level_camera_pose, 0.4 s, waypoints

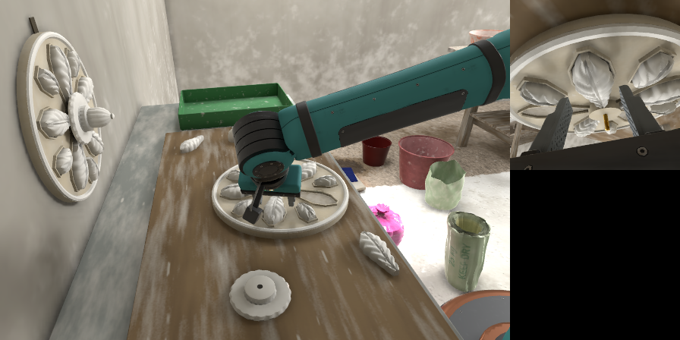R 27 425 608, 11 83 54, -98 1 18, 57. Camera 488, -2 50 86, 100 4 0
R507606402511583554402501518057

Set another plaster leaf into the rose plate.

R526598390499586551400501497063
